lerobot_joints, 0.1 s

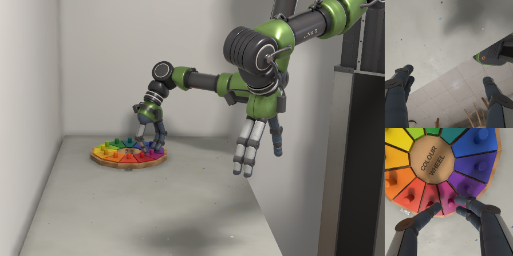R joints 82 1 90 37 -81 105, 197 -616 47, -3 2 -100, -98 18 3, 26, tips 0 -22 146, 12 20 146, -12 20 147. L joints -16 74 3 11 -116 17, 682 28 276, 0 0 -100, -100 0 0, 126, tips 0 75 145, 12 -74 147, -12 -74 147. Torso joints 756. Base. Camera 1763 577 680, -80 -53 -28, -56 83 3
{"right_j1.pos": 82.3, "right_j2.pos": 1.1, "right_j3.pos": 90.3, "right_j4.pos": 36.8, "right_j5.pos": -80.6, "right_j6.pos": 105.4, "right_grip.pos": 20, "right_thumb_x.pos": 0.0, "right_thumb_y.pos": -22.4, "right_thumb_z.pos": 145.7, "right_index_x.pos": 11.5, "right_index_y.pos": 20.3, "right_index_z.pos": 146.4, "right_middle_x.pos": -11.5, "right_middle_y.pos": 20.3, "right_middle_z.pos": 146.6, "left_j1.pos": -15.9, "left_j2.pos": 74.5, "left_j3.pos": 2.7, "left_j4.pos": 11.2, "left_j5.pos": -115.5, "left_j6.pos": 17.2, "left_grip.pos": 100, "left_thumb_x.pos": 0.0, "left_thumb_y.pos": 75.2, "left_thumb_z.pos": 145.4, "left_index_x.pos": 11.5, "left_index_y.pos": -74.1, "left_index_z.pos": 146.5, "left_middle_x.pos": -11.5, "left_middle_y.pos": -74.1, "left_middle_z.pos": 146.5, "t1.pos": 755.7, "forward.pos": 0.0, "left.pos": 0.0, "turn_left.pos": 0.0}

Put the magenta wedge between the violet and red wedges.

{"right_j1.pos": 82.8, "right_j2.pos": -1.5, "right_j3.pos": 98.6, "right_j4.pos": 36.4, "right_j5.pos": -85.6, "right_j6.pos": 108.5, "right_grip.pos": 35, "right_thumb_x.pos": 0.0, "right_thumb_y.pos": -34.8, "right_thumb_z.pos": 145.7, "right_index_x.pos": 11.5, "right_index_y.pos": 32.8, "right_index_z.pos": 146.4, "right_middle_x.pos": -11.5, "right_middle_y.pos": 32.8, "right_middle_z.pos": 146.5, "left_j1.pos": -15.9, "left_j2.pos": 74.7, "left_j3.pos": 2.2, "left_j4.pos": 11.2, "left_j5.pos": -115.2, "left_j6.pos": 17.1, "left_grip.pos": 100, "left_thumb_x.pos": 0.0, "left_thumb_y.pos": 75.2, "left_thumb_z.pos": 145.4, "left_index_x.pos": 11.5, "left_index_y.pos": -74.1, "left_index_z.pos": 146.5, "left_middle_x.pos": -11.5, "left_middle_y.pos": -74.1, "left_middle_z.pos": 146.5, "t1.pos": 755.7, "forward.pos": 0.1, "left.pos": 0.0, "turn_left.pos": 0.0}
